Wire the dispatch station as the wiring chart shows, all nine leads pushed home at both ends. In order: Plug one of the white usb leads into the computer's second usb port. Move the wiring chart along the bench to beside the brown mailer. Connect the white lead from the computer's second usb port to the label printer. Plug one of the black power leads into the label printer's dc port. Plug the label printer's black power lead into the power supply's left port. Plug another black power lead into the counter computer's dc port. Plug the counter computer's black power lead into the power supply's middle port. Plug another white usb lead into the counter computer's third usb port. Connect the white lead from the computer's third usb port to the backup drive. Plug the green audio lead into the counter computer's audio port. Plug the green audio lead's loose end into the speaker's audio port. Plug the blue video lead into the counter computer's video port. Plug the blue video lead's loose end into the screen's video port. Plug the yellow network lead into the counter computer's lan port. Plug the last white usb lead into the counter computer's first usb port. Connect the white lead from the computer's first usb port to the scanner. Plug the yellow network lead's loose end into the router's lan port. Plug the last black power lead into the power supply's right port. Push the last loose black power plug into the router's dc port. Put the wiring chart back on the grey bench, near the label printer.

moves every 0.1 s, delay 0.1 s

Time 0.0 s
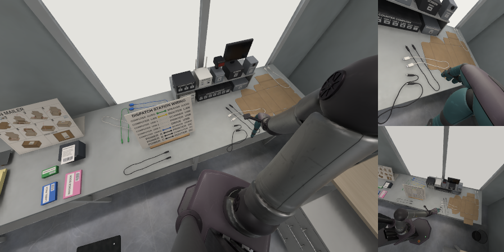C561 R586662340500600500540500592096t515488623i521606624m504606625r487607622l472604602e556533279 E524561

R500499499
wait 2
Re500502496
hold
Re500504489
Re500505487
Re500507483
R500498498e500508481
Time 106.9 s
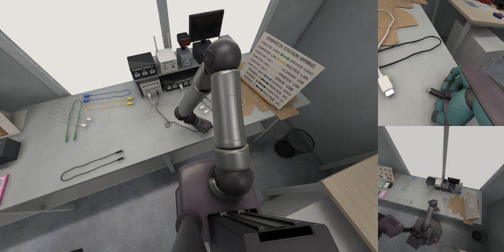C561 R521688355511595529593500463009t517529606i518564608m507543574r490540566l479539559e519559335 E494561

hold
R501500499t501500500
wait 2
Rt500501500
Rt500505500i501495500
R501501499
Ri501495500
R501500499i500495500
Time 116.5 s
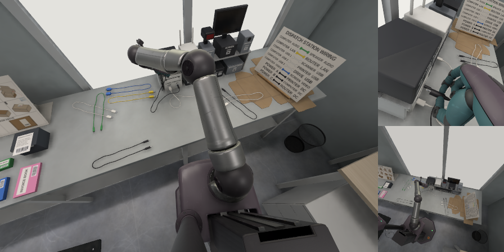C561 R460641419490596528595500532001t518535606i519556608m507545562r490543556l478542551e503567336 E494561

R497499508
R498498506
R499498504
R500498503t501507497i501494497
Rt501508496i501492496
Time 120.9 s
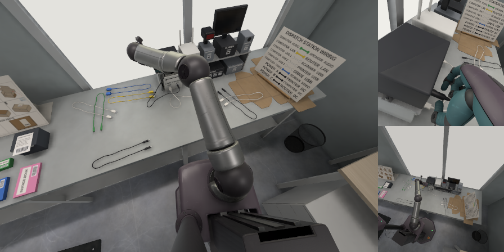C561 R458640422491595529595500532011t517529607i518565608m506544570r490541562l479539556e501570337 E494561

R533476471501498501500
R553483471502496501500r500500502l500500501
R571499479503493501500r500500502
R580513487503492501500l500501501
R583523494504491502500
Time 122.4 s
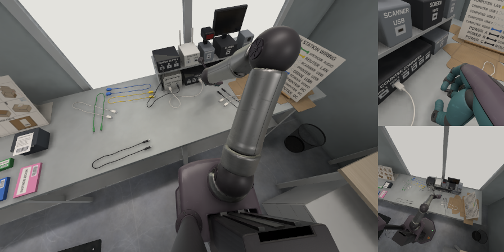C561 R536658416474589537582500558010t517529606i518565608m506543574r490540566l478539560e548548323 E494561

R566547500503492503500e565537510
R546548500e558540512
R527544499
R511530499
R504517499
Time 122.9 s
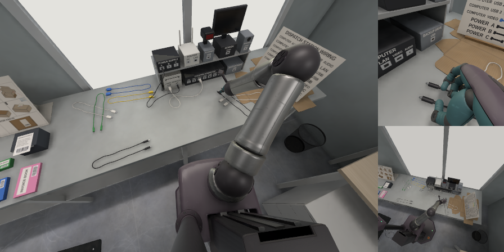C561 R556676416469588536577501564010t517529606i518565608m506543574r490540566l478539560e567561327 E494561

hold
R500502499
hold
hold
hold
hold
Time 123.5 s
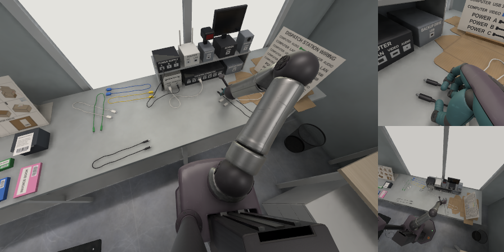C561 R556678416469588537577500564010t517529606i518565608m506543574r490540566l478539560e569563328 E494561

hold
R499499499
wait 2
R496508501500499500500
R493517504
R492526506
R492528507501499500500
R492523509
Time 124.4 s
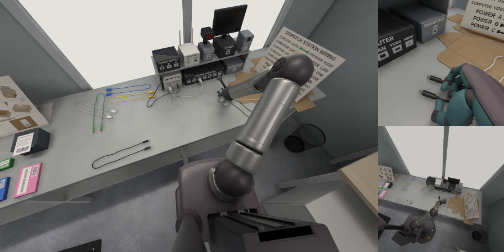C561 R554685418468588536576500565010t517529606i518565608m506543574r490540566l478539560e570568331 E494561

R490516510
R491508509
hold
hold
hold
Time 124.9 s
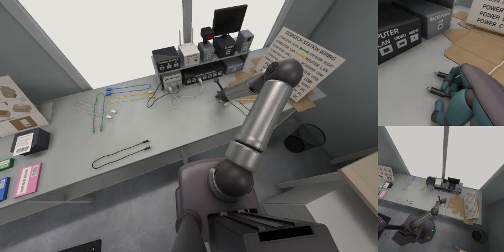C561 R551688420468587537576500565010t517529606i518565608m506543574r490540566l478539560e569573335 E494561

Rl501500500
hold
Rt500501500
hold
Rl500499500
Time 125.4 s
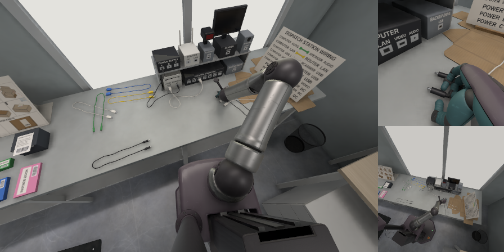C561 R551688420468587537576500565009t517530606i518565608m506543574r490540566l479539560e569573335 E494561

hold
Ri500499499
Rt500504500i500494500
Ri500495500
Rt500504500i501495500l500501500
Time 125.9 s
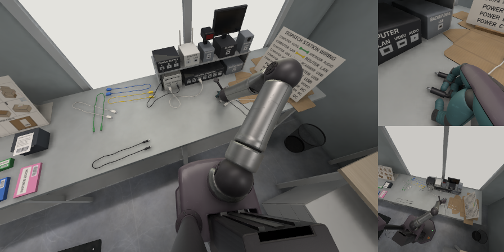C561 R551688420468587537576500565004t518533606i518561608m506543574r490540566l479538560e569573335 E494561

Ri501495500
Ri501495500
R500501499t500498499i500499499
Rt500502499i500496498m500500499r500500499l500500499
R500500500t501506497i501494496m500500497r500500497l500500497
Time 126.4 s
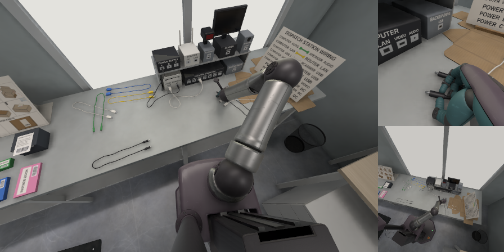C561 R551688420468587537576500565002t518533606i519557608m506543574r490540566l479539559e569573335 E494561

Rl501500497
Ri501494497m500500497r500500497
Rt500504498i501496498m500500497r500500497l501501498
Rt500502499i500497499m500500497r500500497l500500498
Rm500500497r500500497l500500498
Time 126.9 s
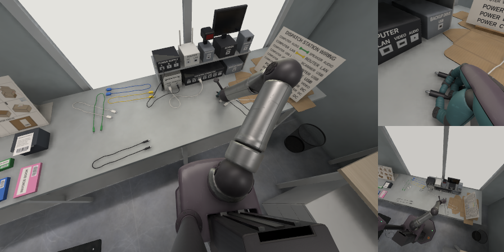C561 R551688421468587537576500565000t518534606i519556607m506543569r490540561l479540555e569573335 E494561

Rm500500497r500501498l500501498
Rm500501498
hold
R500497499t500504498i501496498r499501500
R500484499t500506497i501494497m500500499r499501499
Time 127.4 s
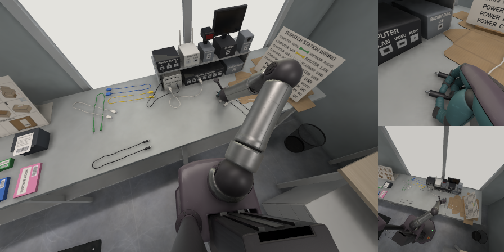C561 R551688421468587537576500565001t518534606i519556608m506544566r490541559l479541554e569573335 E494561

R498467499i501493497m500500498r500501498l500500499
R492447498500502500500r500501498l500501498
R481438497500505500500m500501498r500501498
R460447496500510499500e446457488
R440465495499515499500t501508497i502492496r500501499l500500499e441474499
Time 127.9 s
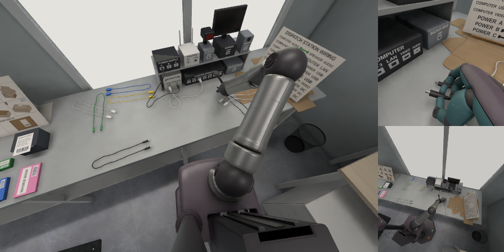C561 R547672420470587539578500562001t518534606i519556608m506545563r490542557l478542552e558558330 E494561

R424486493499519499500t501509496i502491495
R417499493499521500500t501511494i502490494
R414508494499522500500t501512493i501489493
R416514497498521500500t502514492i502488492m500500499
R427524509498517499500t501513494i500489493r499500499
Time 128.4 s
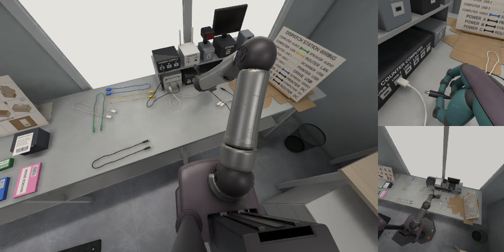C561 R518669419481588544592500540001t517534606i523555608m506545563r490543556l478542551e537559336 E494561

R442533521499512499500t502511494i498490494
R460535530t502512493i500489493
R474530531500504500500t503511494i498490494
R487519523t503512493i498489493
R494509513t503508496i500493496
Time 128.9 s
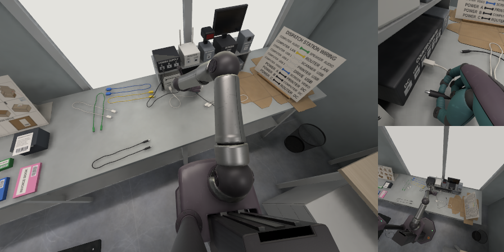C561 R502681428487588545596499529000t517535606i521555608m506545562r489543556l478542551e524576346 E494561

Rt502506497i498494497
hold
hold
Ri501495497
hold
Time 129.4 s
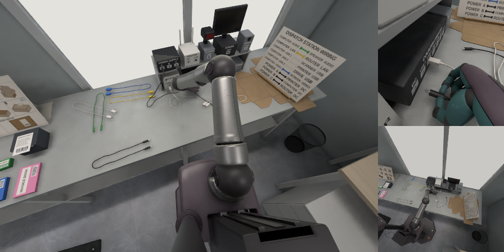C561 R501682430487588545596500529001t518534606i519555608m506545562r489543556l478542551e524578346 E494561

hold
hold
R502499500
hold
hold
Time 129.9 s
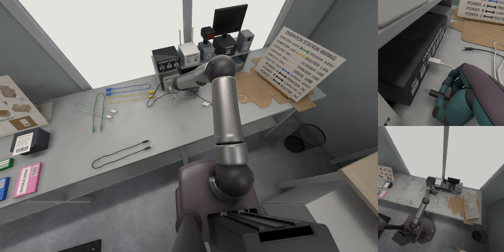C561 R501681430487588545596500529001t518535606i519556608m506545562r489543556l478542551e524578346 E494561

hold
hold
hold
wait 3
R499500504500498500500
R498500509500497500500
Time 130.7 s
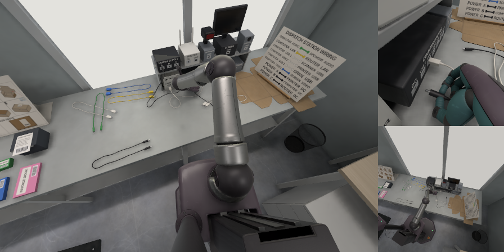C561 R501682430487588545596500529001t518535606i519556608m506545562r489543556l478542551e524578346 E494561

R497501512
R496500512500498500500
R497500510
R497499508501499500500
R498498506
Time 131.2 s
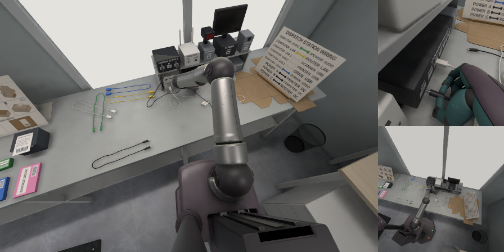C561 R500682435486588545595499532001t518535606i519556608m506545562r489543556l478542551e523581347 E494561

R498497504
hold
R499497502t501507497i501493497
Rt502509496i502492496
Rt502510495i502491494
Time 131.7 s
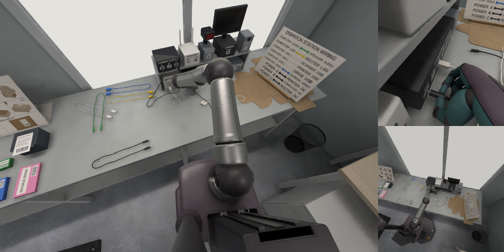C561 R499681436485588545595499532001t518535606i519556608m506545562r489543556l478542551e523581348 E494561

Rt502511494i502489493
Rt502512493i502488492
Rt503516491i503485490
R498498502t503520488i503481486
R497497504
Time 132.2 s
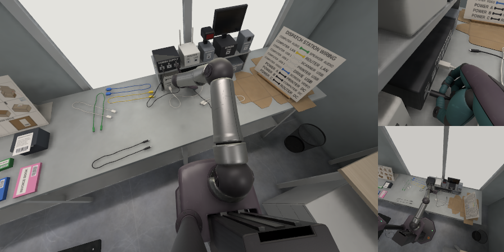C561 R499681436485588545595499532000t518535606i519556608m506545562r489543556l478542551e523581348 E494561

R496497507t504521487i505480486
R494497509
R494497510
R494497511
hold
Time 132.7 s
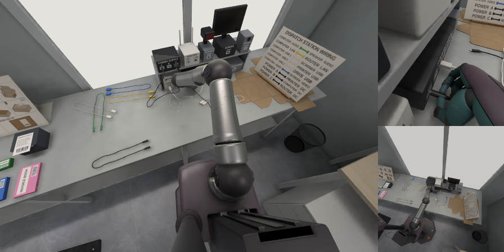C561 R498681439486588545595499532000t517536606i518556609m506545562r489543556l478542551e522583349 E494561

R496498506
Rt504520487i505479485
hold
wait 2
R500498500
R503499495
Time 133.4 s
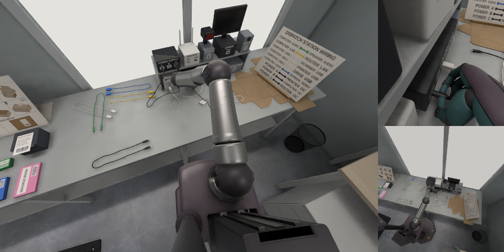C561 R498681439486588545595499532000t515536605i518557609m506545562r489543556l478542551e522584349 E494561

R504499494
hold
Rt503519488i504481486
hold
Rt503521486i505480484
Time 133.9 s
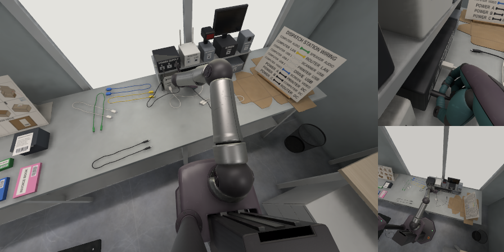C561 R499681437485588545595499532000t517536606i519556609m506545562r489543556l478542551e523582348 E494561

hold
R501499499
hold
hold
hold
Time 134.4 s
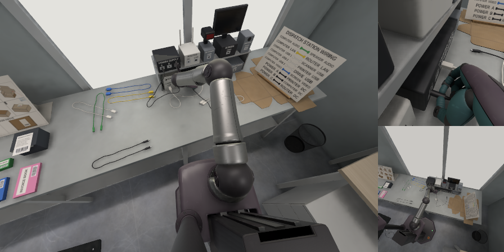C561 R499681438485588545595499532000t517536606i518556609m506545562r489543556l478542551e523582348 E494561

R501499499
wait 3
Rt502520487i504480486
Rt501510494i502490494
Rt500499500i500499500
Rt500497500i500502500
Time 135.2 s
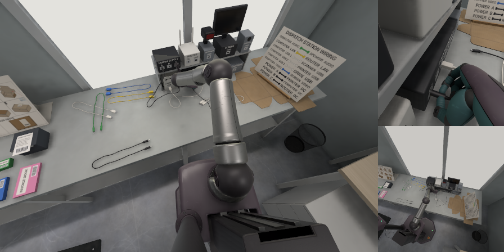C561 R499681438485588545595499532000t517535606i518556609m506545562r489543556l478542551e523582348 E494561

Rt500495501i499505500
Rt500492500i499509499m500499503r500499502l500499502
Rt500494501i499508499m500498507r500499504l500499503
Rt501499500i500504499m500499508r501497505l501498506
Rm500499507r500499506l501499504
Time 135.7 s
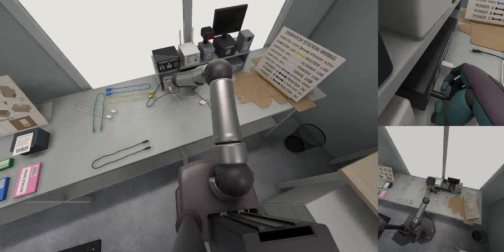C561 R499681438485588545595499532012t517527607i517566608m506543569r490541560l478540554e523582348 E494561

R504491493i500499500m500500505r500500504l500500503
R508478483r500500504l500500502
R517462472r500500502
R527451462499500500500t500499500i500501500m500500501r500500502
R539446459498500500500l501500501
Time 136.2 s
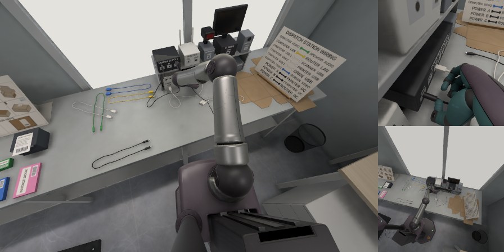C561 R502673431485588545595499532010t518529607i517565608m506543573r490540565l478540558e527572344 E494561

R549447458r500500501
R557450460497500500500t500498500i500502500
R563454461497500499500t500499500i500501500l500499501
R567456463496500499500t499498500i499502500
R568457463i500501500
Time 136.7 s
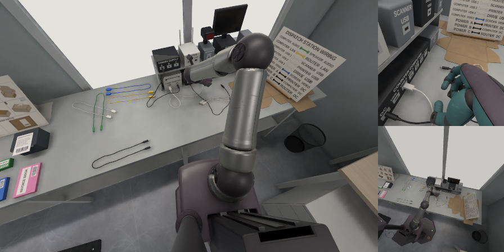C561 R523654417486589543595500533013t518527607i517567608m506543574r490540566l479539559e540550328 E494561

R568458464496500499500t500498500i500502500
R568458464t500499500i500501500
R568458464496500499500t500498500
R568458464
R568458465497500499500
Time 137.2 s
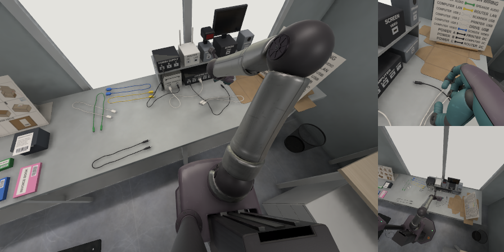C561 R548638404486591539595500533016t517525607i517569608m506543574r490540566l478539560e549536306 E494561

R568458465497500499500
R567458465497500499500
R567457465497500499500
R567458465497500499500
R566459465497500498500
